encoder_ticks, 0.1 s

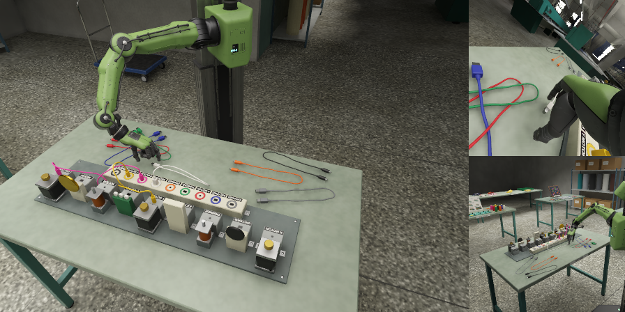R joints -53 102 66 59 54, 377 -532 31, 10 7 -99, 52 85 11, 49, tips 15 3 124, 15 90 126, 6 43 74, -10 40 66. Torso joints 632. Base. Camera 1310 -596 796, -68 33 -66, 44 90 -1
1441,3211,2798,2722,2667,49,15,3,124,15,90,126,6,43,74,-10,40,66,632,0,0,2048

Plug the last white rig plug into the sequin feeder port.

1450,3206,2795,2694,2661,48,15,3,124,15,90,126,6,43,74,-10,40,66,632,0,0,2048
